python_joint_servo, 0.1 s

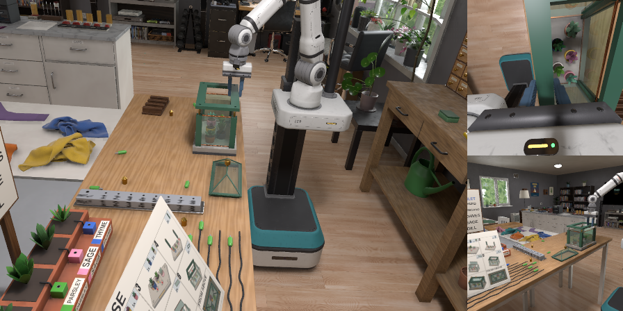R joints 55 11 119 0 50 -55, 300 -348 202, 0 0 -100, 0 -100 0, 31. Torso joints 534. Base. Camera 1712 -427 733, -86 6 -50, 2 100 8
arm.servo_j([0.965, 0.186, 2.071, -0.004, 0.881, -0.959])
arm.gripper.move(0.031)
torso.move(0.534)
base.move(0.000, 0.000, 0.000)

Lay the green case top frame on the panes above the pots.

arm.servo_j([0.963, 0.192, 2.070, -0.005, 0.872, -0.956])
arm.gripper.move(0.020)
